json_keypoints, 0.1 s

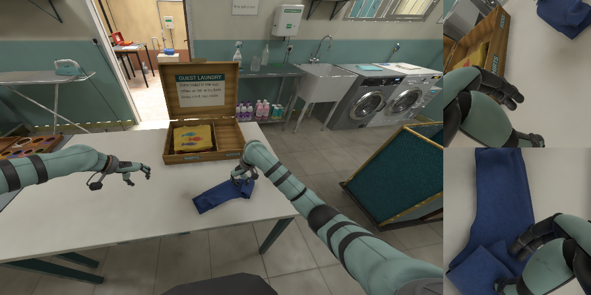R 489 -167 840, -18 -33 -93, 42 83 -37, 32, tips 12 17 104, 18 62 105, 4 62 105. L 515 250 913, -1 0 -100, -50 87 0, 43, tips 13 -12 105, 18 -67 106, 4 -67 105. Base. Head -9 37. Camera 127 -12 1410, 73 -12 -68, -15 -99 1
{"right": {"points": [509.9, -127.9, 951.2, 477.7, -189.0, 849.7, 499.7, -145.8, 830.2], "thumb": [12.2, 17.1, 104.3], "index": [17.9, 62.1, 105.1], "middle": [3.6, 61.8, 105.1]}, "left": {"points": [515.9, 249.9, 1033.4, 499.6, 277.3, 913.5, 530.8, 222.6, 913.3], "thumb": [12.9, -11.6, 104.7], "index": [17.7, -67.3, 105.6], "middle": [3.8, -67.0, 105.2]}, "base": [0.0, 0.0, 0.000], "head": [-0.151, 0.650]}

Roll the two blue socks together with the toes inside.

{"right": {"points": [501.1, -143.2, 954.3, 473.7, -194.9, 845.2, 500.2, -142.7, 830.5], "thumb": [12.2, 12.9, 104.2], "index": [17.9, 65.3, 105.0], "middle": [3.4, 66.1, 105.1]}, "left": {"points": [515.9, 249.8, 1033.4, 499.5, 277.3, 913.5, 530.8, 222.5, 913.3], "thumb": [12.9, -12.0, 104.7], "index": [17.7, -67.5, 105.6], "middle": [3.8, -66.9, 105.2]}, "base": [-0.1, 0.0, 0.000], "head": [-0.153, 0.650]}
